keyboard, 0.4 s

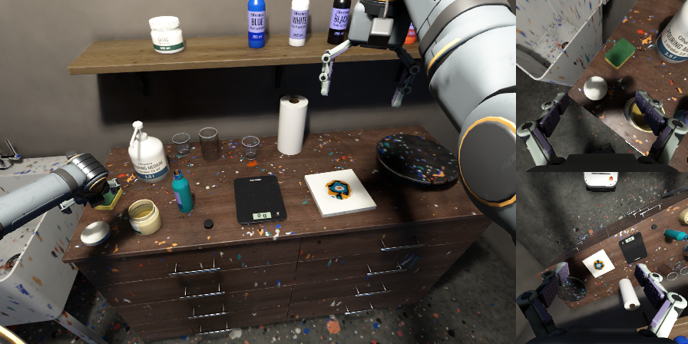R 177 224 436, 0 100 0, -93 0 36, 106. L -469 573 511, -46 81 38, 72 8 69, 106. Head 21 42. Camera 1622, 0 67 74, 100 0 0

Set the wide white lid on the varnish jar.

L> a27 f61 s7 i3 e1 l1
